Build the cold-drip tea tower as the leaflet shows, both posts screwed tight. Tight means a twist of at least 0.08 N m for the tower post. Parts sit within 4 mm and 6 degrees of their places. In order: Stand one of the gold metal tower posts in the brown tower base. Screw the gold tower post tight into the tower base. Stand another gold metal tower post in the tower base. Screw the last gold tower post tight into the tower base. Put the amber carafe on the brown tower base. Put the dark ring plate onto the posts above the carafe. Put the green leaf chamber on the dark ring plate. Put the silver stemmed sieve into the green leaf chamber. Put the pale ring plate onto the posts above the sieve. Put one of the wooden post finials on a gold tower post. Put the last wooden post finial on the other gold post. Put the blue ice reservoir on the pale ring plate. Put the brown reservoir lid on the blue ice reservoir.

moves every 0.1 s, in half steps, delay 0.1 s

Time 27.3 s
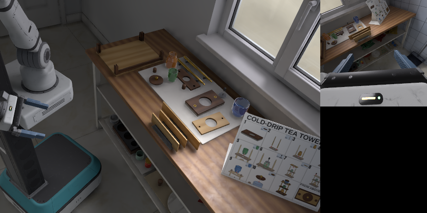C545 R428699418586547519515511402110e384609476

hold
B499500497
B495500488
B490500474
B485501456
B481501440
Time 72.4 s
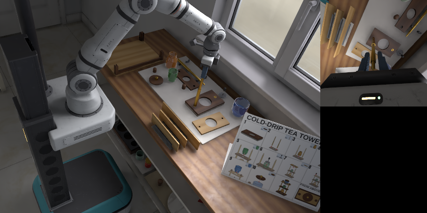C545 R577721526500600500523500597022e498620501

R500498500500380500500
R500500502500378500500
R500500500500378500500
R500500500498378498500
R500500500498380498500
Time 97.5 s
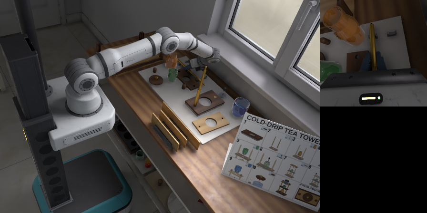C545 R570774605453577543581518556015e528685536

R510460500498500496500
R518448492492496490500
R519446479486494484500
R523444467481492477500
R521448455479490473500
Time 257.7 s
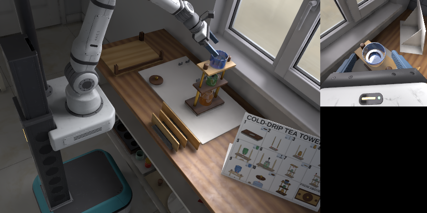C545 R587689537576564490487500401097e472607500

hold
R488506506500498500460
R474512513500498500460
R453526523500496498460
R437540530500494498460
R425556536500492498466
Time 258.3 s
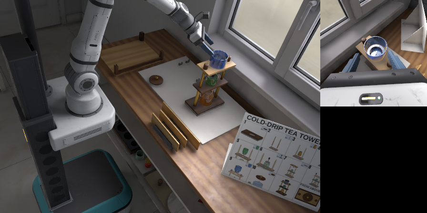C545 R580693540577564491489500401072e470607501

R421564536500492498500
R423572534500492498500
R425576534500492498500
R427578534500492498500
R429578534500492498500
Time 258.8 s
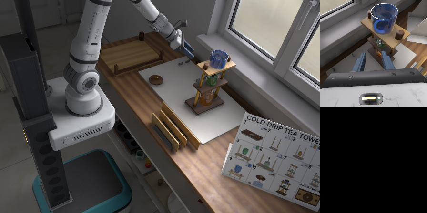C545 R561709548579562497496500400043e467607505

R429578532500492498500
R431578534500494498500
R431580536500494498500
R431580536500492498500
R431580536502492498500
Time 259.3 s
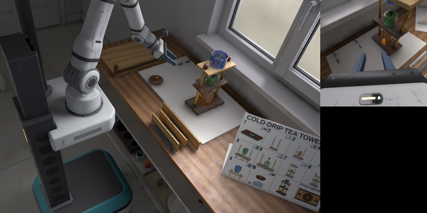C545 R544729557580560501502500400043e470612518

R433578538502492498500
R433578542500494498500
R435578544500494498500
R437574542500494498500
R445568538500494500500
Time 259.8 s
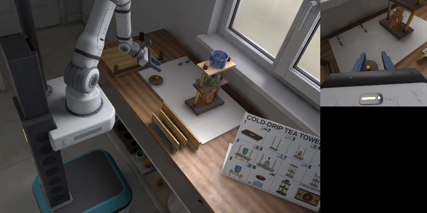C545 R527749567581558506508500400043e470623540

R459552529500494500500
R473534521
R486516510
hold
hold
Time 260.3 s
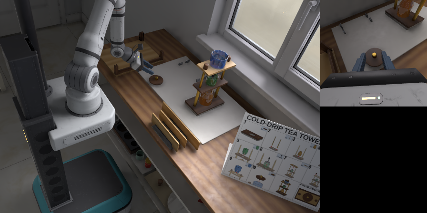C545 R519758573581557509511500401043e467633553

hold
R504506500
R508514500
R516528502
R524536501
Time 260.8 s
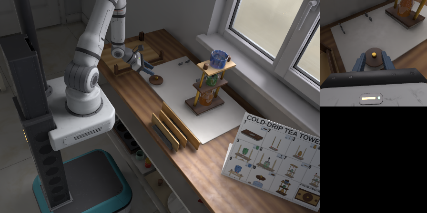C545 R520760573581558509511500401043e468634553

R526542501
R524540503
R520534503
R516526502
R512518500
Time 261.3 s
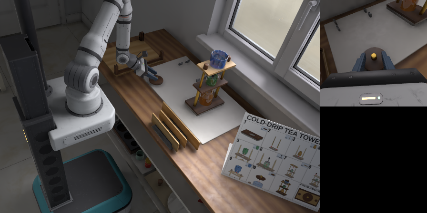C545 R526770573581557509511500401043e475643559

R506510500
hold
R500502500
R500500500
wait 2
R500498500500500500460
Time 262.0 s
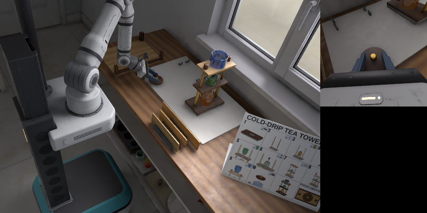C545 R527772573581558509511500401043e477645560

R500500500500500500460
R500500500500500500460
R500500500500500500463
hold
hold
hold
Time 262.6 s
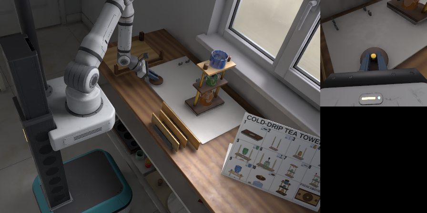C545 R527772573581558509511500401017e477645560

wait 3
R500492500
R502484500
R510464500
R522444501
R536422501
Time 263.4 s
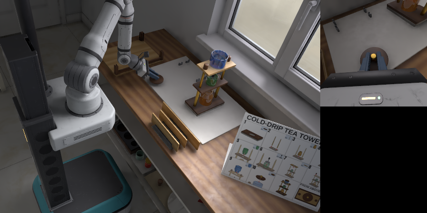C545 R528769573581558509511500401017e476642558

R548408499
R556402496500502498500
R560400494500504498500
R560400490
R560400488500504500500
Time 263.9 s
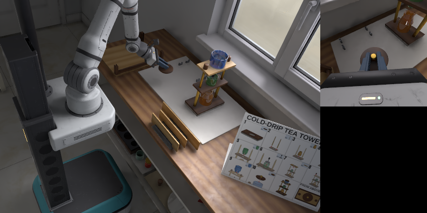C545 R540747573582557508510500400017e476626540

R558400482500506500500
R557400480500506500500
R555400476500506498500
R555400472500506498500
R553402467500508500500
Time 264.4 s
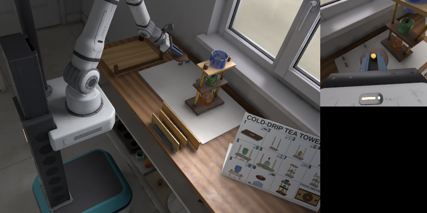C545 R554722569582558505506500400017e473614522

R553404463500508500500
R553406455500508500500
R555408450500508498500
R556414444500510498500
R558422440500512500500
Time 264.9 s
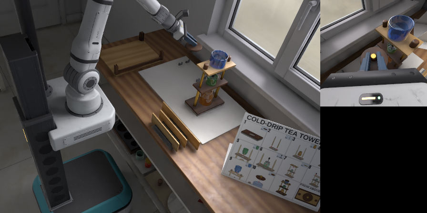C545 R568698559582558499499500400017e468608507

R566438434500514500500
R572456432500514500500
R576482432498510500500
R574500440498508500500
R559512452
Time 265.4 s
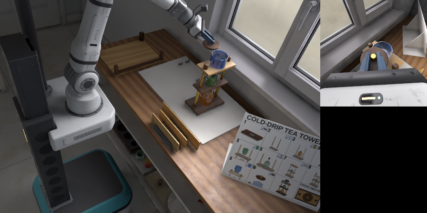C545 R585685543581558491489500401017e470607502

R539514469500502498500
R518506486
hold
R500500500
hold
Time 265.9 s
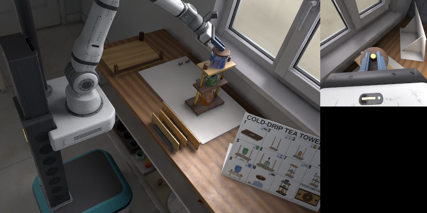C545 R594687536581557489487500401017e475609502

hold
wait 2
R498502500
R498506500
R498512500
R500516500
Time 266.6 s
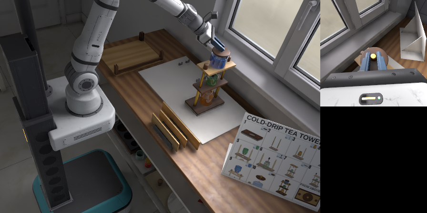C545 R594688536581557489487500401017e476609502

R500518500
R500516498
R498512498
hold
R500502500
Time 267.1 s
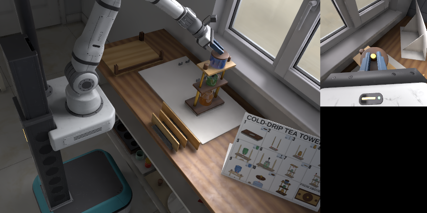C545 R594692536581557489487500401017e477610503

R500502500
hold
hold
R500502500500500502540
R500502500500500502540
R500502500500500500540
